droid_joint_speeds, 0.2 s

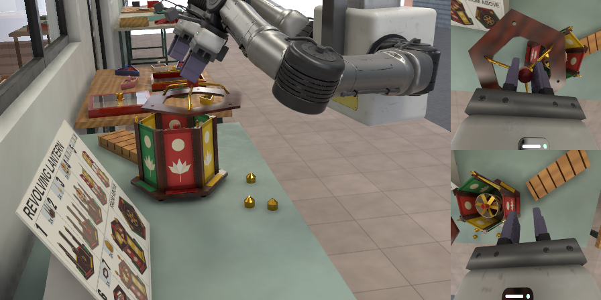R joints 139 54 -121 128 -92 71 72, 466 -240 321, 52 -1 -85, -1 -100 0, 27. L joints 96 30 -70 115 -108 99 71, 505 70 327, 53 -9 -84, -18 -98 0, 25. Torso joints 225. Base. Camera 768 1149 548, -28 -90 -35, -95 31 -3

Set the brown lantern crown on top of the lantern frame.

[0.00, 0.00, 0.00, 0.00, 0.00, 0.00, 0.00, 0.71, 0.18, -0.63, 0.01, -0.55, 0.04, -0.05, -0.26, 1.00, 0.000, 0.000, 0.000, 0.00]
